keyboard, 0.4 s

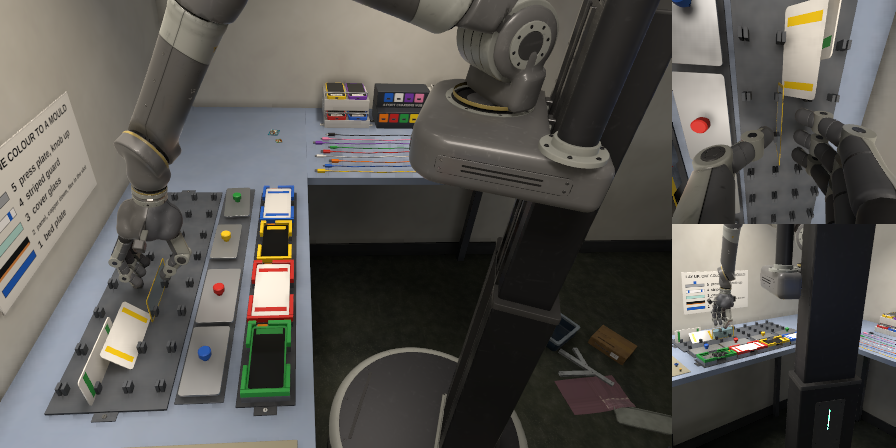R -349 623 668, -17 98 -1, -98 -17 -7, 26, tips 0 -26 176, 30 23 178, 0 23 178, -30 23 178. Base. Camera 712, 2 59 80, 100 -4 0

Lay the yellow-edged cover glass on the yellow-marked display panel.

> f8 w1 x12 thumb 0 6 0 index 0 -5 0 middle 0 -5 0 ring 0 -5 0
